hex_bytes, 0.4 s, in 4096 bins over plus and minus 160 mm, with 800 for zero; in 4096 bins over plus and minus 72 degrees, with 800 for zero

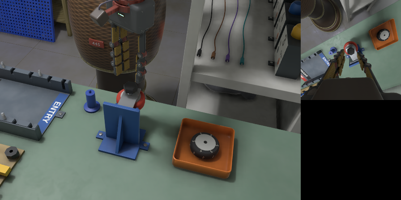R -29 456 555, 0 100 -2, 77 -1 -64, 44. Camera 646, 3 71 71, 100 -4 0

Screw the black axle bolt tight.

7FB80E813805808801A9F
